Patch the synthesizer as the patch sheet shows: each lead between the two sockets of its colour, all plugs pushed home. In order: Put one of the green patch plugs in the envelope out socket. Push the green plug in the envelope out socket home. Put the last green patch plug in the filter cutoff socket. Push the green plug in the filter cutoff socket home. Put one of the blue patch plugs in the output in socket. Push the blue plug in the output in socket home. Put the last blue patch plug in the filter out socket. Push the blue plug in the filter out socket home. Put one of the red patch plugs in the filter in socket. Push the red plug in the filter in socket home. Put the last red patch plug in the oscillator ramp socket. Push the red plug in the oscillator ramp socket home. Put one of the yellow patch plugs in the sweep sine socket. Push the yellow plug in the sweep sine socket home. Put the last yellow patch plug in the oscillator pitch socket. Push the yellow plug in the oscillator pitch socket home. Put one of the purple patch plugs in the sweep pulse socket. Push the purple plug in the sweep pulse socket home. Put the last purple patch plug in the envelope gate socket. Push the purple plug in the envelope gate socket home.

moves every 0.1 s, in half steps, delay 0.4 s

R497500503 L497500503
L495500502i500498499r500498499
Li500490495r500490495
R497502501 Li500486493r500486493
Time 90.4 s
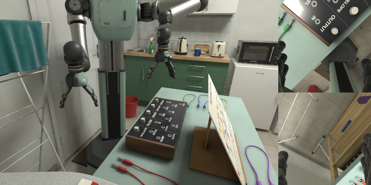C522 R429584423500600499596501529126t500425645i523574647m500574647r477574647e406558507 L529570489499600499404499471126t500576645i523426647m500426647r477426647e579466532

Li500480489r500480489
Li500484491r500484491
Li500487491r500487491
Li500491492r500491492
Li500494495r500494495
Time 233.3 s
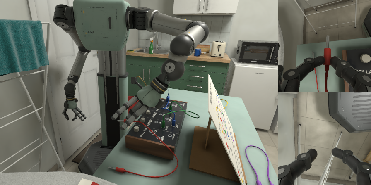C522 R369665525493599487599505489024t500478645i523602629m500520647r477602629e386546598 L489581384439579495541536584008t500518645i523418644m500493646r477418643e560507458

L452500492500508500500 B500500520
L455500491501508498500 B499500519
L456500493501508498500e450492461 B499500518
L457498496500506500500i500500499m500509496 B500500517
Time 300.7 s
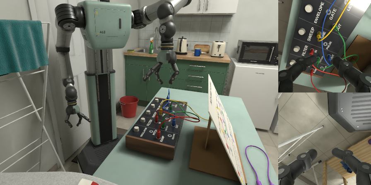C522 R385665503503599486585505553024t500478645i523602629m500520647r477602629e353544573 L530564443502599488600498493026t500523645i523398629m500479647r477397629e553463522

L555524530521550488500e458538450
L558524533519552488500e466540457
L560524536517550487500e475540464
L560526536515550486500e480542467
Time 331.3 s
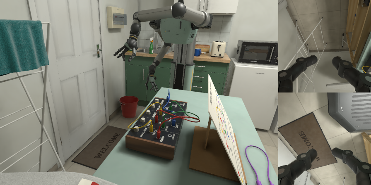C522 R529665693487599493575505434024t500478645i523602629m500520647r477602629e585546743 L476558557472589464583503444025t500522645i523398629m500480646r477398629e563477560

B479563450
B479561452
B480557454
B481554457
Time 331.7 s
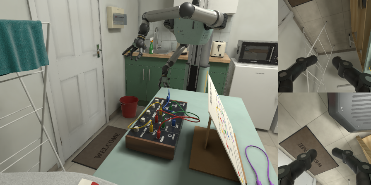C522 R564665692486599495563505423024t500478645i523602629m500520647r477602629e627546731 L489558566467589469572503431025t500522645i523398629m500480646r477398629e575477555

B482549460
B484544464
B486539468
B488533474
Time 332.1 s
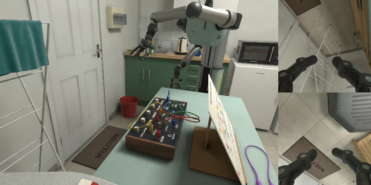C522 R594665685486599498551505414024t500478645i523602629m500520647r477602629e662546715 L501558572463589474562503421025t500522645i523398629m500480646r477398629e584477548

B489527478
B492521483
B494515488
B497509493
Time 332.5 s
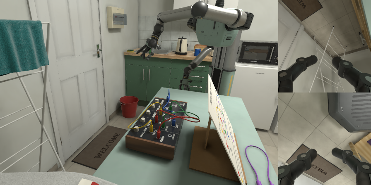C522 R616665677485599499542505409024t500478645i523602629m500520647r477602629e687546699 L511558575460589479553503415025t500522645i523398629m500480646r477398629e591477542

hold
hold
hold
hold
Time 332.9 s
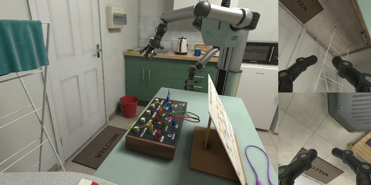C522 R626665672485599500537505407024t500478645i523602629m500520647r477602629e698546691 L516558576459589481548504412025t500522645i523398629m500480646r477398629e594477539

hold
hold
hold
hold
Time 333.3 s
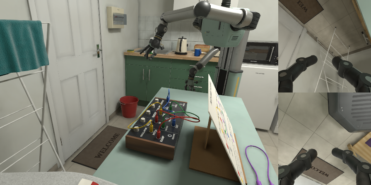C522 R626665672486599500536505407024t500478645i523602629m500520647r477602629e699546690 L515558576459589481547503412025t500522645i523398629m500480646r477398629e594477539

hold
hold
L538500463501514496500e518474441
L577502425503526492500e539464380
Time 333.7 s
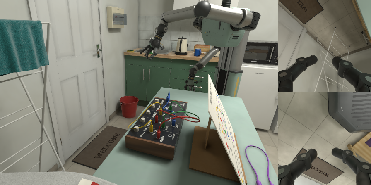C522 R627665672486599500536505407024t500478645i523602629m500520647r477602629e699546690 L516558576459589481547503412025t500522645i523398629m500480646r477398629e594477539

L595504404503530491500e556476358
L593506408504532489500e562492371
L590506413502532488500e571496381
L590504417502532488500e579496390
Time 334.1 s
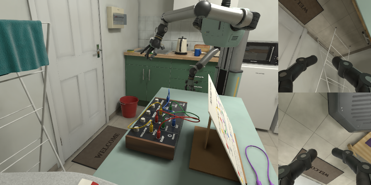C522 R626665672486599500536505407024t500478645i523602629m500520647r477602629e699546690 L518558574459590483544503410025t500522645i523398629m500480646r477398629e596475534

L590504417500532487500
L589504414499530489500
L589506414499530489500
L588506416499530489500
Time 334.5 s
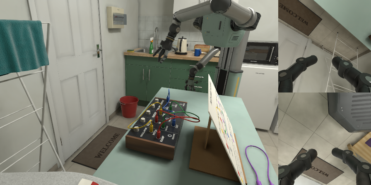C522 R627665672486599500536505407024t500478645i523602629m500520647r477602629e699546690 L538560555462592494522502402025t500522645i523398629m500480646r477398629e609472506

L588504418498530489500e597502440
L588504416498532489500e597500451
L585504419498530489500
L585504419495530490500
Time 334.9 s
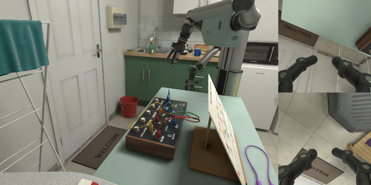C522 R627665672486599500536505407024t500478645i523602629m500520647r477602629e699546690 L557561536469595501499501400025t500522645i523398629m500480646r477398629e629473485

L588504418495530490500
L587504420495530490500
L587504420494532492500
L585504419494532492500
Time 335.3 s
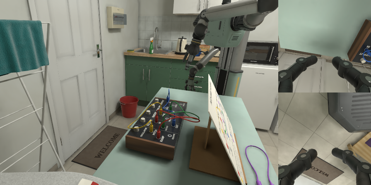C522 R627665672486599500536505407024t500478645i523602629m500520647r477602629e699546690 L576562518477597506475500403025t500522645i523398629m500480646r477398629e651474473

L583506421493530491500e578520495
L578508417491528490500e568514500
L559512408489528488500e542514500
L539516401488526485500e506506500
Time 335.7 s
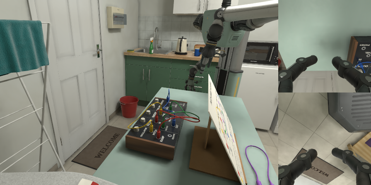C522 R627665672486599500536505407024t500478645i523602629m500520647r477602629e699546690 L595564499485599507453499412025t500522645i523398629m500480646r477398629e673479468

L525522392484522484500
L515526389482522483500
L513526388481522483500
L513526388477522486500
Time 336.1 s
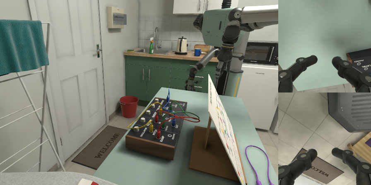C522 R627665672485599500536505407024t500478645i523602629m500520647r477602629e699546690 L612566480493600504435498424025t500522645i523398629m500480646r477398629e687484468

L514526386477522486500
L516526387479522486500
L514526386479522488500
L513526388476522490500
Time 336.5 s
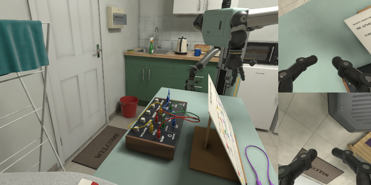C522 R627665672486599500536505407024t500478645i523602629m500520647r477602629e699546690 L617572456505600493423499436025t500522645i523398629m500480646r477398629e683483468

L511528389475526491500
L509534395477530492500
L504544410480538495500e499534497
L499554423484546497500e511540498
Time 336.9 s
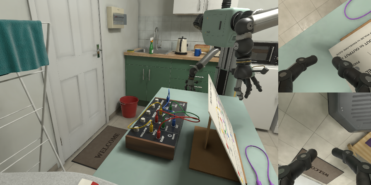C522 R627665672486599500536505407024t500478645i523602629m500520647r477602629e699546690 L621578430512597478413500450025t500522645i523398629m500480646r477398629e677484467

L499556436488548498500e515536499
L497550448489544501500e513530500
L495528471491526501500e508522501
L494506492
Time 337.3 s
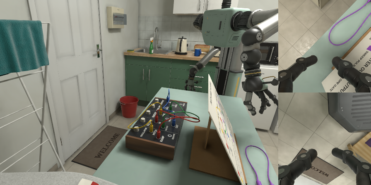C522 R627665672486599500536505407024t500478645i523602629m500520647r477602629e699546690 L623586408511592461404500471025t500522645i523398629m500480646r477398629e673489467

L495498502
L499498504499502502500
hold
hold
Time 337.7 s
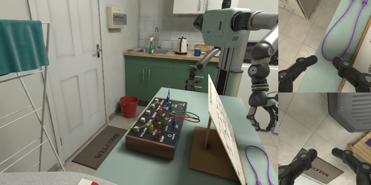C522 R627665672486599500536505407024t500478645i523602629m500520647r477602629e699546690 L623597396501589454400501500025t500522645i523398629m500480646r477398629e675495467

hold
hold
L497496503
L495494502
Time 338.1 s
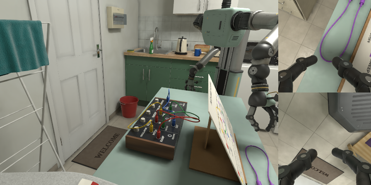C522 R627665672486599500536505407024t500478645i523602629m500520647r477602629e699546690 L623597396500588453400500501025t500522645i523398629m500480646r477398629e676495467

hold
hold
L501496503
hold
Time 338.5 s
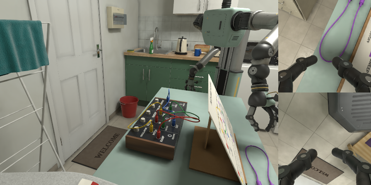C522 R627665672486599500536505407024t500478645i523602629m500520647r477602629e699546690 L622597396499588453400500501025t500522645i523398629m500480646r477398629e676495467

L501500503
L504522499
L508546494
L508554494
L508550496500498500500
L507540498
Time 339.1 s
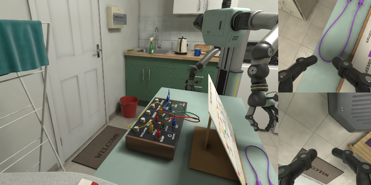C522 R627665672486599500536505407024t500478645i523602629m500520647r477602629e699546690 L622597396499588453400500501025t500522645i523398629m500480646r477398629e675495467

L504532499
L504526501
L502520501
L501518503
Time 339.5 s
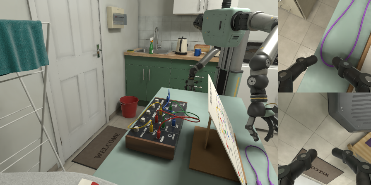C522 R627665672486599500536505407024t500478645i523602629m500520647r477602629e699546690 L624609394500589453400500500025t500522645i523398629m500480646r477398629e671500468

L499518502
L501518503
L501514503
L503510503
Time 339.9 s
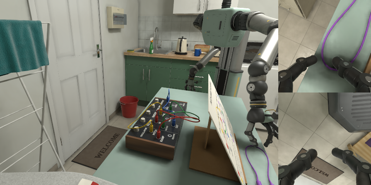C522 R627665672486599500536505407024t500478645i523602629m500520647r477602629e699546690 L624615394500588453400500500025t500522645i523398629m500480646r477398629e668504469

hold
hold
L503506503t500501501m500501500
L503504503t500497501m500504500
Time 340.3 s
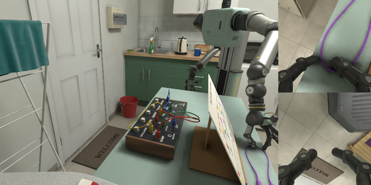C522 R627665672486599500536505407024t500478645i523602629m500520647r477602629e699546690 L624618394499588453400499500024t500521644i523398629m500480646r477398629e666507469

hold
Lm500504500
Lt500496500m500504500
Lt500496500m500504500
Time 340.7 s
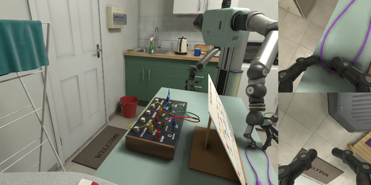C522 R627665672485599500536505407024t500478645i523602629m500520647r477602629e699546690 L624618394499588453400499500024t500521644i523398629m500480646r477398629e666507469

Lt500496500m500504500
Lt500496500m500504500
Lt500495500m500504500
Lm500504500
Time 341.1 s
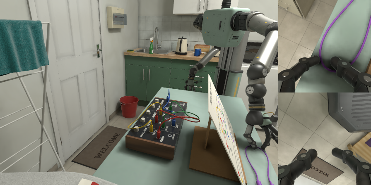C522 R627665672486599500536505407024t500478645i523602629m500520647r477602629e699546690 L623618394499588453400499500017t500519645i523398629m500485646r477398629e666507469

Lt500495500m500505500
Lt500494500m500505500
Lm500505500
Lt500494499m500505500
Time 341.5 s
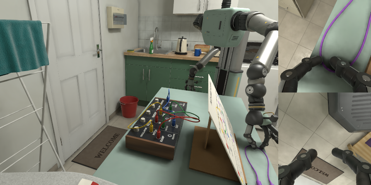C522 R627665672486599500536505407024t500478645i523602629m500520647r477602629e699546690 L623618394499588453400499500011t500518645i523398629m500489646r477398629e666507469

Lt500493499m500505500
Lt500493499m500505500
hold
Lt500494500
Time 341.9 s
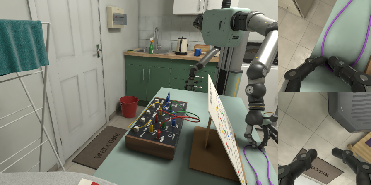C522 R627665672486599500536505407024t500478645i523602629m500520647r477602629e699546690 L623617394499588453400498500003t500515646i523398629m500494647r477398629e666507469

L508506501t500493499
L508502501
Lt500492499
L506502502t500492499
Lt500492499
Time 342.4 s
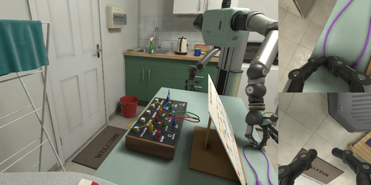C522 R627665672486599500536505407024t500478645i523602629m500520647r477602629e699546690 L623617394499588453400499500000t500512646i523398629m500497648r477398629e666507469

Lt500493497m500509496r500500501
Lt500488494i500504504m500518491r500503503
Lt500483491i500506505m500525486r500506505
Lt500482490i500506505m500527484r500506505
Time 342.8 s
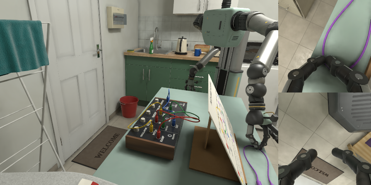C522 R627665672486599500536505407024t500478645i523602629m500520647r477602629e699546690 L624617394499588453400499500000t500509647i523398629m500496648r477398629e666507469

Li500506505r500506505
Lt500483491i500506505r500506505
Li500507505r500507505
Li500506504r500507505
L504488508r500507504
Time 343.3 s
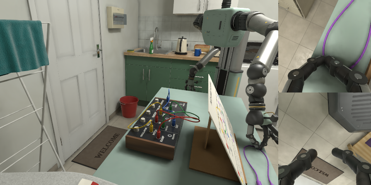C522 R627665672486599500536505407024t500478645i523602629m500520647r477602629e699546690 L624617394499588453400499500000t500508646i523402633m500496648r477402633e666507469

L506472515i500504503r500506504
L503464527503498499500i500505503r500505503
L503468539506496500500i500504502r500505503
L501474545506496500500i500501500r500503501
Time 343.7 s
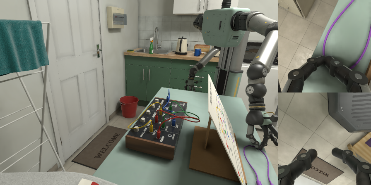C522 R627665672486599500536505407024t500478645i523602629m500520647r477602629e699546690 L624617394500588453400500500000t500507646i523410639m500496648r477409639e666507469

L501478547506496500500t500499499i500498498m500499499r500498499
L501484534i500493495r500491494
Lt500500499i500489493m500499499r500487491
Lt500498499i500489492m500503498r500488491
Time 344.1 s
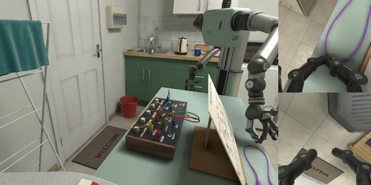C522 R627665672486599500536505407024t500478645i523602629m500520647r477602629e699546690 L624612399501589455400500499000t500507646i523415642m500496648r477415642e672502468

Lt500496498i500493495m500506497r500492495
Li500498498r500499499
L493500485500502500500i500499499m500506497r500503503
L481506462502506501500r500505503
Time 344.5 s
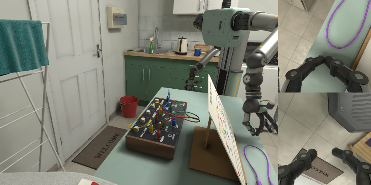C522 R627665672486599500536505407024t500478645i523602629m500520647r477602629e699546690 L624609406501591458400500497000t500508645i523409638m500493648r477410639e676499467

L475510449502510501500i500498498r500504503
L475512449502510501500r500501501
L481514464m500505498r500502501
L489516482500502500500t500497498r500502501
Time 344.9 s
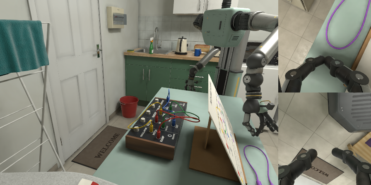C522 R627665672485599500536505407024t500478645i523602629m500520647r477602629e699546690 L624609404501591458400500497000t500508645i523406636m500494647r477404635e674500468

L498520493i500496497r500500499
L499520496r500501500
L499514497
Lr500501501
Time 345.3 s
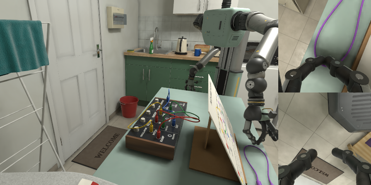C522 R627665672486599500536505407024t500478645i523602629m500520647r477602629e699546690 L619612394499591460400500503000t500508645i523408638m500494647r477406637e663505470

Lm500504498
hold
hold
Lt500498499
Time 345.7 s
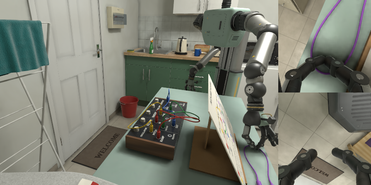C522 R627665672486599500536505407024t500478645i523602629m500520647r477602629e699546690 L618617392499592460400500504000t500508644i523407637m500494647r477409638e658510472

hold
L502496501
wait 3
L502498505
L505500510
L506498513502500501500
L506498515504500499500
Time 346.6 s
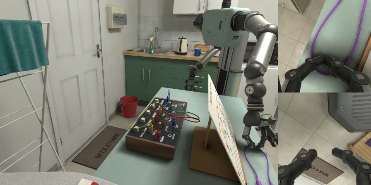C522 R627665672486599500536505407024t500478645i523602629m500520647r477602629e699546690 L618617392499591460400500504000t500508644i523406637m500494647r477409638e658510472

L509500518504498499500
L509500522504498499500
L514500528506498500500
L513502534506500500500t500496498m500509497
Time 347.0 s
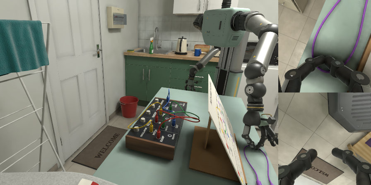C522 R627665672486599500536505407024t500478645i523602629m500520647r477602629e699546690 L619617393498592461400500504000t500508644i523406637m500494647r477409638e659509471

L517506536507500498500t500491496m500518493
L519508538509498499500t500485493i500500499m500525487r500504502
L518510540511498499500t500484493i500502501m500525487r500507504
L518510540509498499500i500503502r500507504
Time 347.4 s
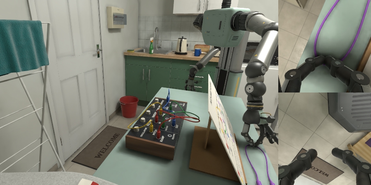C522 R627665672486599500536505407024t500478645i523602629m500520647r477602629e699546690 L621618398499593464400500502000t500508644i523406637m500494647r477409638e663507470

L518512540509498499500i500501501m500525487r500506504
L520512541510500497500t500484493r500506503
L517512531510500497500i500499499r500506503
L511512517t500483493m500526486r500504502
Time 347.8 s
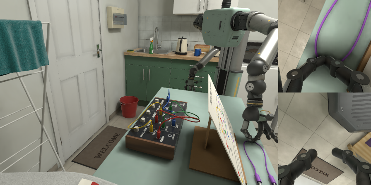C522 R627665672485599500536505407024t500478645i523602629m500520647r477602629e699546690 L624618405499595469400499501000t500508644i523410640m500496647r477414641e668505469

hold
Li500502501
Li500504502r500501500
L511510518
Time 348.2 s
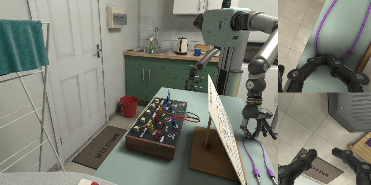C522 R627665672485599500536505407024t500478645i523602629m500520647r477602629e699546690 L626618411499596473400499500000t500508645i523412640m500497647r477420644e673503468

L516506533505498498500i500504502
L517506542507496498500t500483492i500504502
L518506545507496498500i500504502
L519508549507496498500i500504502
L520508551507496498500
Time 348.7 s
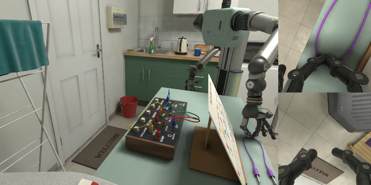C522 R627665672486599500536505407024t500478645i523602629m500520647r477602629e699546690 L626617412499596474400499500000t500508645i523415642m500497647r477422645e674503468

L523508555507496498500i500503501
L525508557509494499500
L526510560509494499500
L524510559509496499500
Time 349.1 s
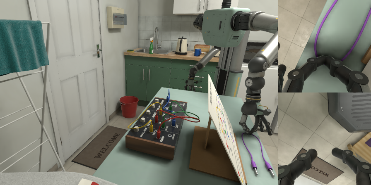C522 R627665672486599500536505407024t500478645i523602629m500520647r477602629e699546690 L629617421500597478400500497000t500508645i523419644m500496648r477422645e680501468

L524508559510496497500
L523508561510494497500
L521508560507492498500
L519508562507492498500
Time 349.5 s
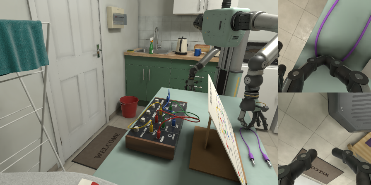C522 R627665672485599500536505407024t500478645i523602629m500520647r477602629e699546690 L633617432501598482400499492000t500508645i523422645m500497647r477422645e686500468

L516506563507492498500
L513506562506490500500
L507506560506488500500
L504506563506488500500
